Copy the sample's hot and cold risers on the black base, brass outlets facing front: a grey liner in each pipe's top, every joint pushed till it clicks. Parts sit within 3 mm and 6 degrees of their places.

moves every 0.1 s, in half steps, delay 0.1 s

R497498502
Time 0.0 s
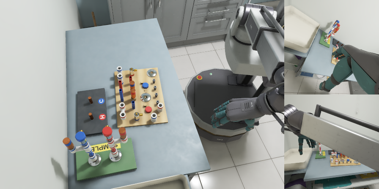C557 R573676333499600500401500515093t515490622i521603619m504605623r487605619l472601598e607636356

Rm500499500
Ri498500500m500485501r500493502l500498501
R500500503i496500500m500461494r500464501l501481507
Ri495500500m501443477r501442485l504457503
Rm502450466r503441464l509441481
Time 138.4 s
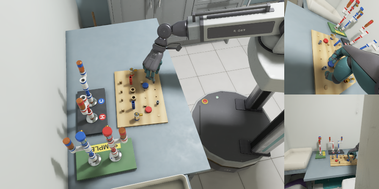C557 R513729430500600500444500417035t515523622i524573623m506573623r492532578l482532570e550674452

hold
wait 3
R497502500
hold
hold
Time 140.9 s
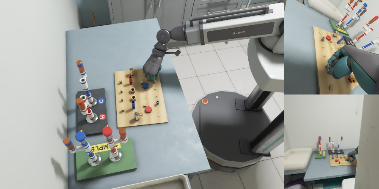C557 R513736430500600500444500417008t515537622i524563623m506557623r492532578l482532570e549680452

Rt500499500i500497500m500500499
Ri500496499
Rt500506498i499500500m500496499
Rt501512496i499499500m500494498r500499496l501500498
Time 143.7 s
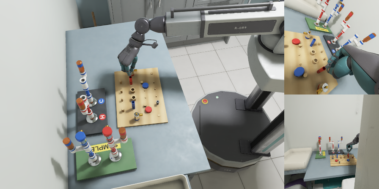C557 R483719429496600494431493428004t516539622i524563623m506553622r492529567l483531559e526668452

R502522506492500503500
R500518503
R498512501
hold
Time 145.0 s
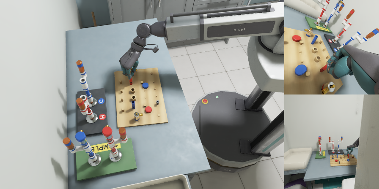C557 R483726430495599491431490428004t516539622i524563623m506553622r492529567l483531559e527675454

R500498503t500501500i500499500l500500501
Rt500499500i500501500r499500500l500500499
R498500501m500501500r499500500l500500499
R497504500503500498500t500499500i500501500m500502500r501500500l501500500
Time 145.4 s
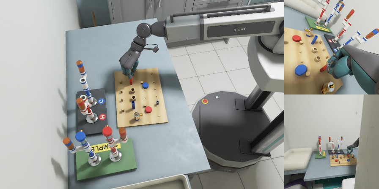C557 R483726430495599491431490428006t515538622i524564623m506553622r491529567l482531559e526675454

R498508497509500495500t500499500i500501500m500502500r501500500l501500501
R499512496512500493500t500497500i500503500m500504500
R499512496512500493500t500492500i500507500m500509500r499500503l500500502
R499512498509500495500m500510501r499502505l499501505
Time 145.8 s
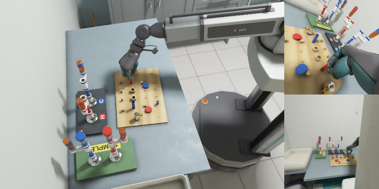C557 R483728429499600497431497428011t515535622i524566623m506557622r492529568l483531559e525674450

R499512498i500503500m500508501r499502505l500501508
Rr500502505l500501505
Rt500499500i500498500
R500500503i500498500r500500502l500501502
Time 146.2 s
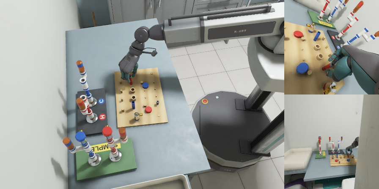C557 R483730429500600500431500428024t515529622i524570623m506566623r491531575l482532566e524675449

Ri500497500r500500502l500501502
Ri500497500l500501502
Rr500500502l500500502
Rt500503500i500498500m500496500l500500503
Rt500505500i500495500m500495500
R498502501m500495500
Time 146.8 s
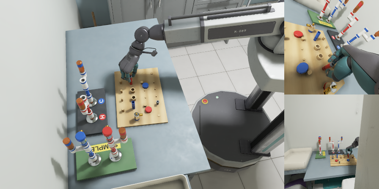C557 R483730429500600500431500428018t515531622i524565623m506563623r491531578l482533570e524675449

Rt500504500i500495499m500495500
Rt500504500i500496499m500495500
Rm500495500
Rt500499500i500499500m500494500
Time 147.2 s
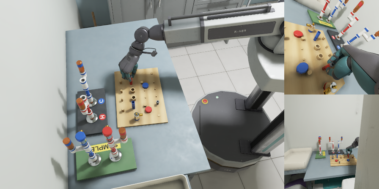C557 R483730429500600500431500428009t515535622i524560622m506558623r491531578l482533570e524676449

Rt500503499i499503501m500498499r500500499
Rt501510497i499500500m500497498r500499497l501499498
Rt501512496r500499496l501499496
Rt500505498i500499500r500499496l502499496
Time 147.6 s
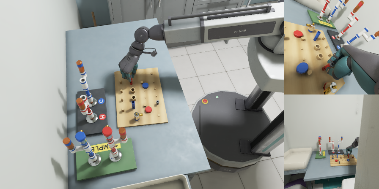C557 R483730429500600500431500428007t516537622i524562623m507558623r491531576l482532568e524676449

Rt500504498i500498499r500499496l501499496
Rt500505498i499496499m499495497r500499496l501499496
Rt500507497m499495497r500499496l501499496
Rt500508498r500499496l501500496
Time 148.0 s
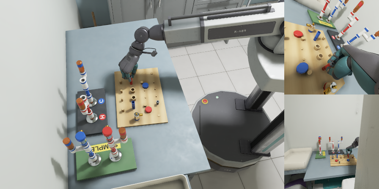C557 R483730429500600500431500428007t516537621i523561622m506557622r492529572l483530563e524676449

R500488503t500512496i499495499m500494498r500499496l501500497
R500468503t500513495i499494498m500493497r500499496l501500497
R497442500500502500500i499493498m500492497r500499496l500500498
R492418493t501513494r500500496
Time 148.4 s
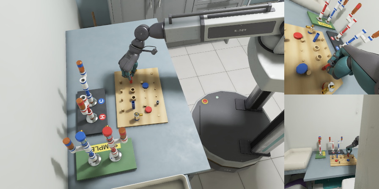C557 R483723429500600500431500428006t515538621i523561622m506557623r492528568l484530558e524670449

R480410478500504500500i499492498l500501499
R462420461500508500500t501515494m499491496r500500497
R451430447499510498500t501516494i499491498r500500497
R446438441499512498500
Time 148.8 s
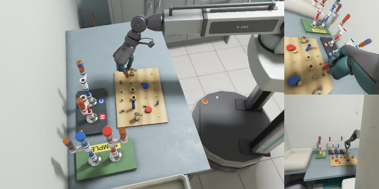C557 R476706421500600500427500431005t516538621i524561622m506556623r492528565l483531557e519655442

R445438439500512500500r500501498
R445436439500512503500t501516493
R445436439498514501500
R445438439500514500500
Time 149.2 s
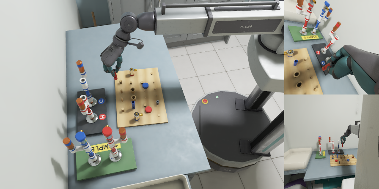C557 R465692407500600500421501439005t515538621i524561623m506556623r492529564l483531556e509644429

R444440442500512500500
R444438442498512501500
R446436441498512501500
R446438441500512503500
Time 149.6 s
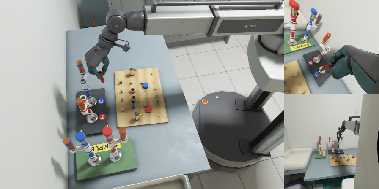C557 R453679394501600500416501446005t515538621i524561623m506556623r492529564l483531556e498632416

R446438441501512502500
R446438441500512500500
R451456447498510501500
R457492455498510501500
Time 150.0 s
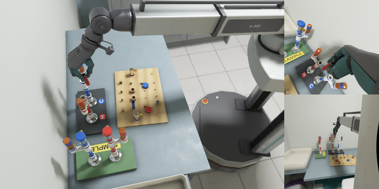C557 R442667381501600500411501454005t515538621i524561623m506556623r492529564l483531556e488622403

R471524469
R486540486
R498534501
R501518504
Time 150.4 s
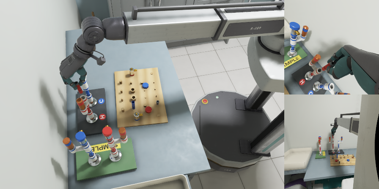C557 R438674377501600500410501456005t515538621i524561623m506556623r492529564l483531556e485627399

hold
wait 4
R501498504
hold
Rt500515494i498490498
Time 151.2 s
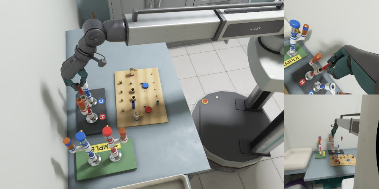C557 R438674377500600500410500456005t515538621i524561623m506556623r492529564l483531556e485628399

hold
hold
R498512501497502502500
R500524500495502504500t502517493i498492498
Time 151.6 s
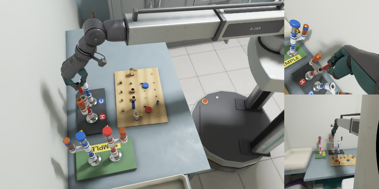C557 R438674377500600500410500456005t514538622i524559622m506556623r492529564l483531556e485629399

R501530502495500504500
R500530503
R500524503498500504500
R498516501t502514494i499494498m500493496
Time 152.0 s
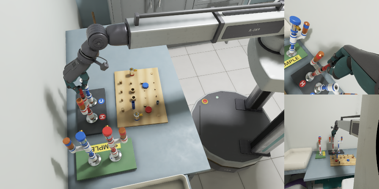C557 R438680377498600497410497456005t514538622i523559622m506556623r492529564l483531556e487635400

R501508502500500500500t502511496i499495499m500494498
hold
R500500503
hold
